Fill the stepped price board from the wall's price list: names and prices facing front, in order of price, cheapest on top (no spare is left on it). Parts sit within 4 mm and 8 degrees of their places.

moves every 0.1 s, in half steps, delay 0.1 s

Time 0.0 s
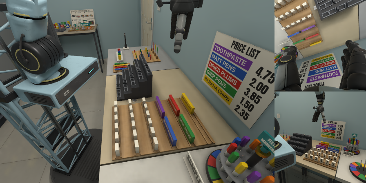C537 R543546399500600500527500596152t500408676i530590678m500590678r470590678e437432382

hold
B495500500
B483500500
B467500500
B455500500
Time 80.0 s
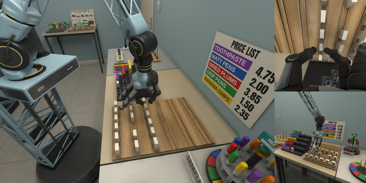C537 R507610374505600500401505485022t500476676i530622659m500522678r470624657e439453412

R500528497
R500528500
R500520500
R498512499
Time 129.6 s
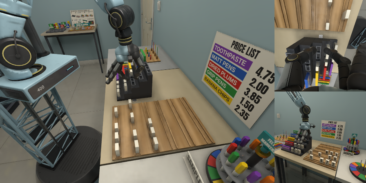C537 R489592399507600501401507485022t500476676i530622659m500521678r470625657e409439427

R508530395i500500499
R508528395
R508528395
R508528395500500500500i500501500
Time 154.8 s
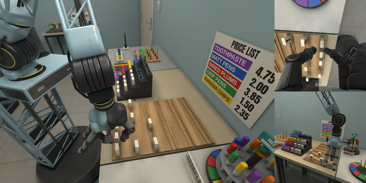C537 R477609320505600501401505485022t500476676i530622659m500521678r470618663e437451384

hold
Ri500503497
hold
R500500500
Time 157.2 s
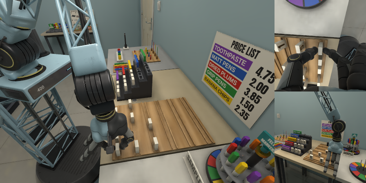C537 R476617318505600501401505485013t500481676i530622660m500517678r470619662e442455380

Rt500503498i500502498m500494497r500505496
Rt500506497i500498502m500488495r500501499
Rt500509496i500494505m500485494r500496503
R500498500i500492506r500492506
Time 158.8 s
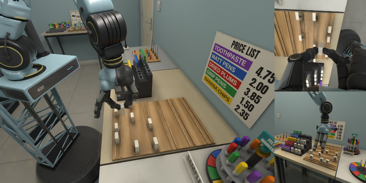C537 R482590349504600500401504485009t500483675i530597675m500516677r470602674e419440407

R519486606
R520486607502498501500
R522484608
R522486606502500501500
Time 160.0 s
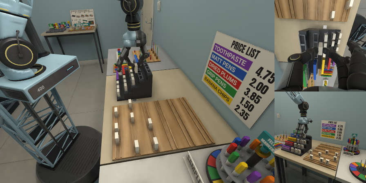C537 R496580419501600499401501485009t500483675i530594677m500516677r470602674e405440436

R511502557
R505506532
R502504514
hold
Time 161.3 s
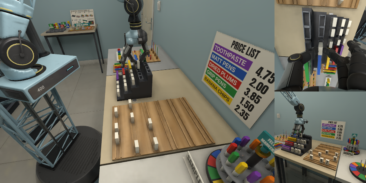C537 R498584434504600500401504484009t500483675i530594677m500516677r470602674e404443442

R500518497
R498514499
R499512502
R500512500
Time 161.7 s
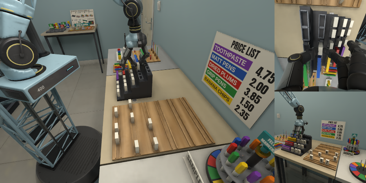C537 R498588433505600500401505484009t500483675i530594677m500516677r470602674e406444443

R501510498
R500508500
hold
hold
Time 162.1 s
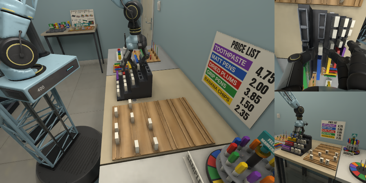C537 R498590434505600500401505484009t500483675i530594677m500515677r470602674e407445444

Rt500506498m500490496r500505497
R498502499t500502499m500496499r500502499
Rt500499500m500501500r500501500
hold
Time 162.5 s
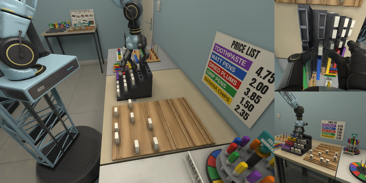C537 R498590433505600500401505484010t500483675i530594677m500516677r470603673e407444443

R498502499t500499500m500501500
R498500499t500499500m500501500r500498501
R498496499t500496500i500506497m500503500r500503498
R498492499t500495500m500504500r500503499
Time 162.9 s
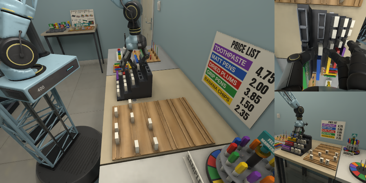C537 R497590433505600500401505484013t500481675i530594677m500518678r470602674e407444443

R498482499t500496500i500509495m500503500r500507496
R498470496i500515491r500513491
R491462483i500516490m500501500r500508494
R483462464i500515490r500512490
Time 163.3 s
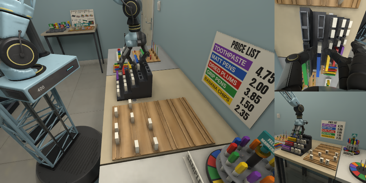C537 R497585433505600500401505484021t500477676i530607670m500521678r470611668e405443442

R473484433t500499500i500512491r500510491
R465510415i500509493r500510492
R461532406i500507495
R460542405r500503498
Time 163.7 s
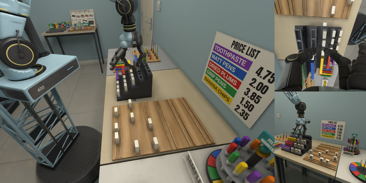C537 R491583418505600500401505484022t500476676i530622659m500521678r470623658e401438434

R460548405
R461550406
R460550408500500500500
R460548408e539508470
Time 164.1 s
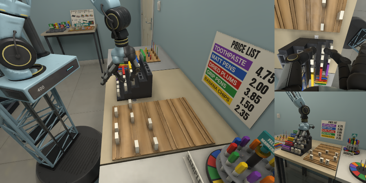C537 R482594397505600500401505484022t500476676i530625657m500521678r470624658e406438426

R460548408e547516486
R462550409e555524495
R466546417e553522481
R468540427
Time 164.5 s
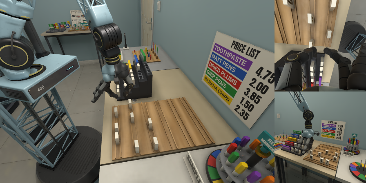C537 R473605378505600501401505484022t500476676i530624657m500521678r470624658e416441421

R476528446e527506455
R487516467
R494506485
hold
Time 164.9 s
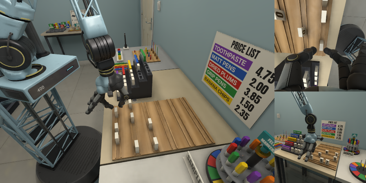C537 R469610367505600500401505484022t500476676i530624657m500521678r470624658e423443412

hold
hold
hold
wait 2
R500510500501502498500
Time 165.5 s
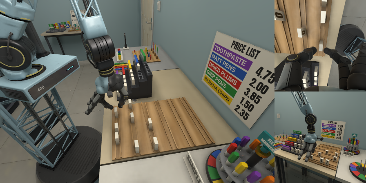C537 R469610367505600500401505484022t500476676i530624657m500521678r470624658e423443412

R500520503
R500526500
R500526500
R500520500
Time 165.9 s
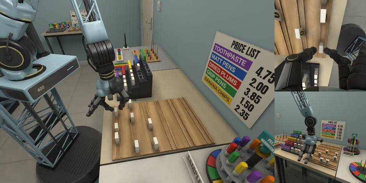C537 R469615367505600501401505485022t500476676i530624657m500521678r470624658e426444411

R500512500
hold
R500502500
hold
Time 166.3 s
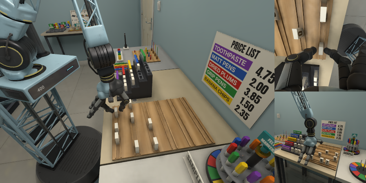C537 R469617368506600501401506485022t500476676i530624657m500521678r470624658e429446409

hold
Rt500501500m500499500
Rt500504500m500496500
hold
Rt500504500m500496500
Rt500504500m500496500
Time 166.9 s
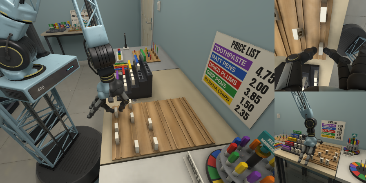C537 R469617368506600501401506485017t500478676i530624657m500519678r470624658e429446409

Rt500504500m500496500
Rt500504500m500496500
Rt500501499m500496498
Rt500504498i500496503m500491496r500498502
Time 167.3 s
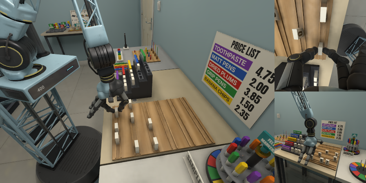C537 R469617368506600501401506485012t500482676i530624657m500517678r470624658e429446409

Rt500508497i500493506m500486494r500493506
R500498500t500508497i500493506r500490508
R500484500t500509497i500492506m500487495r500490508
R504470505i500492506m500486495r500492506
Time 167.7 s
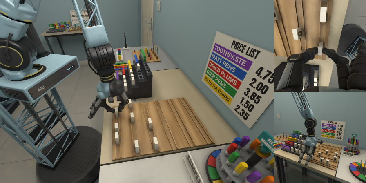C537 R469617368506600501401506485010t500482675i530619662m500515677r470618663e429446409

R517454521i500492506r500492505e462480523
R530444536500500503500i500492505r500495503e456480534
R542440548i500492505r500495503e459486546
R550442557i500493504r500493504
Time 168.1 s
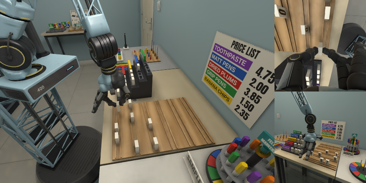C537 R472608372505600501401505485009t500483675i530610669m500515678r470608670e421442414

R556442564499500502500i500493504m500486494
R560442570500500503500
R562442574500500503500i500495503r500496502
R563442575
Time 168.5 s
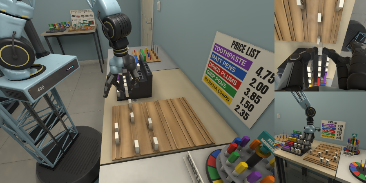C537 R484595385504600501401504485009t500483675i530601674m500515678r470602673e414441425

R560444580500500503500
R554452587i500499500r500497501
R543466592
R525480591
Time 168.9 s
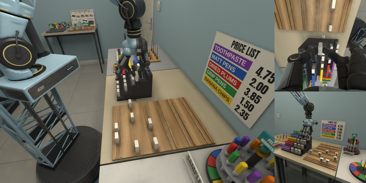C537 R497583403502600500401502486009t500483675i530598675m500515678r470599675e410442433

R513492578500498500500i500498501r500497501
R501500554
R499504530502500501500
hold
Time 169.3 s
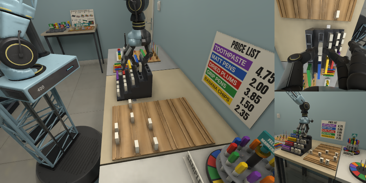C537 R501580419501600500401501485009t500483675i530597676m500515678r470595676e408443440

hold
R500500500
hold
hold
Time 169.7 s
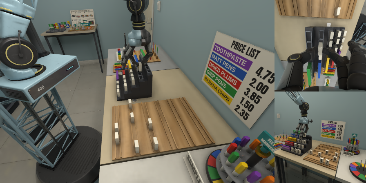C537 R501581421501600500401501485009t500483675i530596676m500515678r470595676e408444441

hold
hold
R496510499502500497500
R493520499503500492500
R494522498
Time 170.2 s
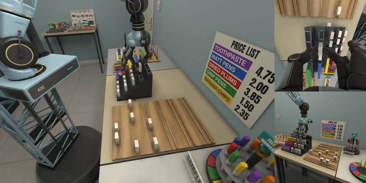C537 R500582421502600501401503485009t500483675i530596676m500515678r470595676e408443440

R497520498502500497500
R500518500501500498500
R499514502
R499512502
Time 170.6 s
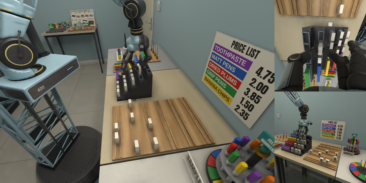C537 R500587421505600503401505485009t500483675i530596676m500515678r470595676e409443439

R500512500
R500510497
R498508499
hold
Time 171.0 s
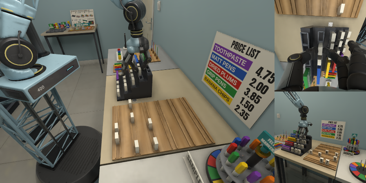C537 R500589421505600502401505485009t500483675i530596676m500515678r470595676e411444440

R500502500
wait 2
Rt500504498m500493497
R498500499t500501500m500499500
Rt500499500m500501500
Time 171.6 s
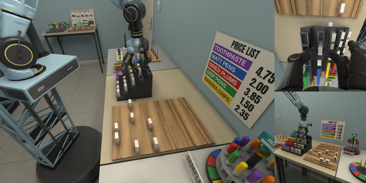C537 R500589421505600502401505485009t500483675i530596676m500515678r470595676e411445440

Rt500499500
R497502500t500499500m500501500
Rt500499500
R498498499t500496500m500504500
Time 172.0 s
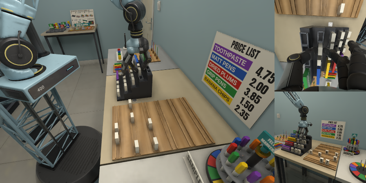C537 R499589421505600502401505485012t500481675i530596676m500517678r470595676e411445440

R500492500t500495500
R500484500t500496500i500505497r500506497
R498476496t500498500i500516491m500502500r500516491
R498470480i500520487r500517491
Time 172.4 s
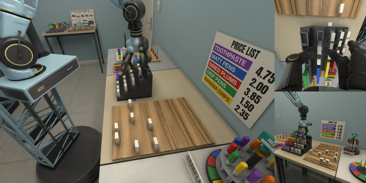C537 R499588421505600502401505485020t500477676i530597676m500520678r470595676e410444440

R494472462i500518489m500501500r500516490
R491490440i500514489r500514491
R488512417i500510492r500512490
R487530406498500499500r500509493
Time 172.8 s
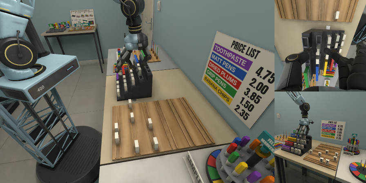C537 R498583413505600503401505485021t500477676i530618663m500521678r470615664e408441435

R487538406
R485540409r500505496
R486542408i500501499
R486542408497500500500
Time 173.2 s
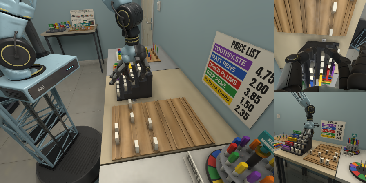C537 R495591393505600502401506485022t500477676i530624658m500521678r470623658e415442428

R486542408
R486544411
R488544412
R487542422e547522463
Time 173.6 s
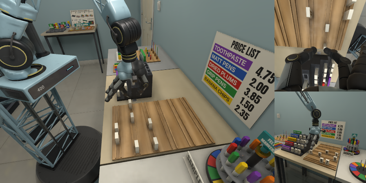C537 R492600373505600501401505485022t500477676i530624657m500521678r470623658e426445419

R489538436
R494530459498500499500
R497520478
R499510492
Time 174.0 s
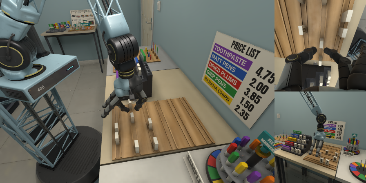C537 R490609359505600501401505485022t500477676i530624657m500521678r470623658e435450411

hold
hold
hold
hold
hold
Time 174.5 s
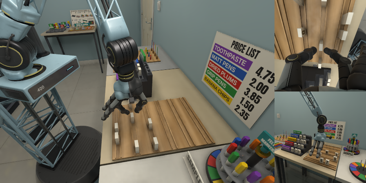C537 R490610358505600501401505485022t500477676i530624657m500521678r470623658e436451410

hold
R500510500
R500522500
R500528500
R500528500
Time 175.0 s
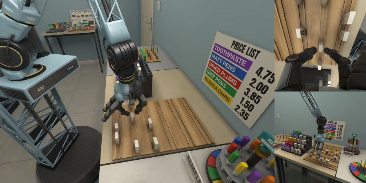C537 R490613358505600501401505485022t500477676i530624657m500521678r470623658e437452410

R499520502
R500512500
R500504500
R500502500
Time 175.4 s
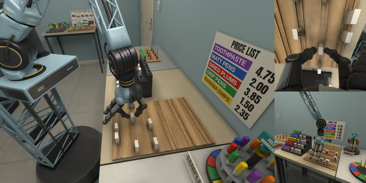C537 R489617358505600501401505485022t500477676i530624657m500521678r470623658e440454409

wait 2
Rt500501500m500498500
Rt500504500m500495500
hold
Rt500504500m500495500
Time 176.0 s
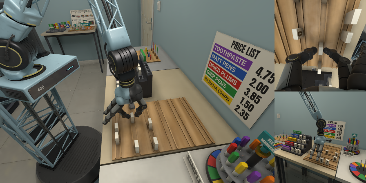C537 R490617358505600501401505485017t500478676i530624657m500519678r470623658e441454408

Rt500504500m500495500
Rt500504500m500495500
Rt500501500m500497499r500501499
Rt500504498i500496503m500492496r500499501
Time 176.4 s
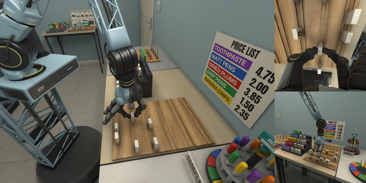C537 R489617358505600501401505485011t500481676i530624657m500516679r470623658e440454408

Rt500507497i500493506m500486494r500495504
Rt500509496i500492506m500485493r500491507
R500498500i500492506m500485494r500491507
R500486500t500509497i500492506r500492506
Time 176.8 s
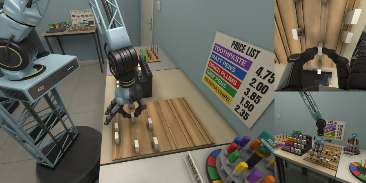C537 R489617358505600501401505485009t500482675i530618662m500514678r470617664e441454408

R500472503i500492505r500492505
R505452516i500492505r500492505
R507436533499500502500i500492505r500492505
R513430558500500503500i500492504r500492505
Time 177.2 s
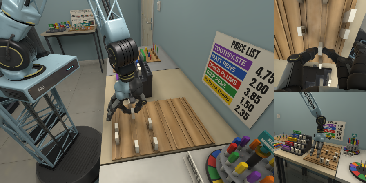C537 R490609360505600501401506485009t500482675i530608669m500515678r470607670e436451411

R517436576500500503500i500493504r500493504
R519444583499500504500i500493504
R520450589
R521452590500500503500i500495503r500498501
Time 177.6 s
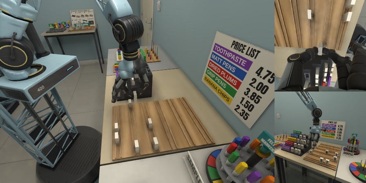C537 R494596377503600500401503485009t500482675i530600673m500515678r470600674e425446422

R521454590500500503500i500495502r500498501
R521454590500500503500
R521456590
R518462580500500503500
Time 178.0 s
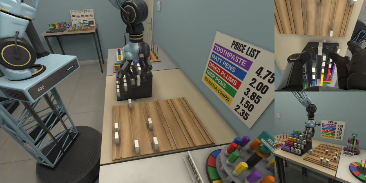C537 R499585397502600500401502485009t500482675i530594676m500515678r470598675e416443431

R516472568
R512488550
R508500529
R504502511
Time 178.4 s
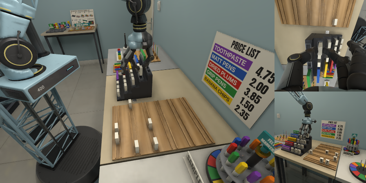C537 R502581410501600500401501485009t500482675i530594676m500515678r470598675e411443437

hold
hold
hold
R500500500
hold
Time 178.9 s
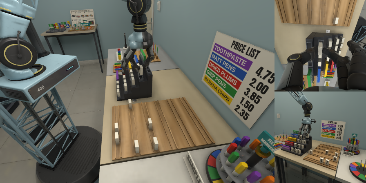C537 R502581411501600500401501485009t500482675i530594676m500515678r470598675e411444437

hold
R497510500502500497500
R494520501503500492500
R494522501503502492500
R496520499
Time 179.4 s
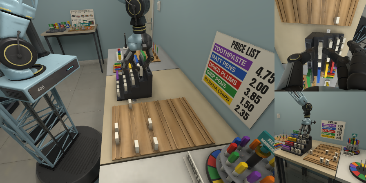C537 R502583411503600501401503485009t500482675i530594676m500515678r470598675e411443436

R500516500
R500514500
R498512499
R498512499
